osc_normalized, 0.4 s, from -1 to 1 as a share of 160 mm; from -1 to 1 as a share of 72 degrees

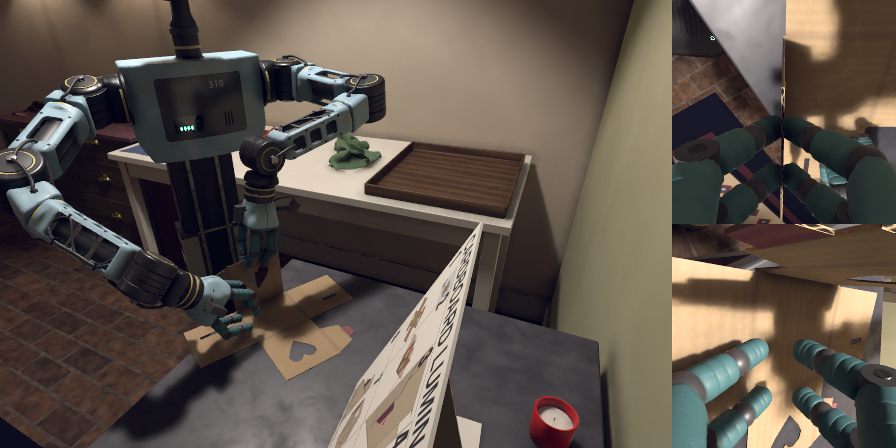R 509 -67 42, -16 66 -74, -18 72 67, 15, tips 19 -18 132, 19 13 131, -19 13 131, -19 -17 132. L 433 -14 105, 5 -21 -98, 100 9 3, 0, tips 19 5 130, 19 -7 131, -19 -7 130, -19 4 131. Base. Camera 1143 -197 567, -78 41 -47, 48 88 -3

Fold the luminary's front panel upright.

[-0.146, -0.409, -0.040, 0.091, 0.013, -0.085, 0.78, 0.000, 0.000, 0.000, 0.000, 0.000, 0.000, 0.000, 0.000, 0.000, 0.000, 0.000, 0.000, 0.001, -0.001, -0.003, 0.000, 0.003, 0.000, 1.00, 0.000, 0.000, 0.000, 0.000, 0.000, 0.000, 0.000, 0.000, 0.000, 0.000, 0.000, 0.000, 0.000, 0.000, 0.000]
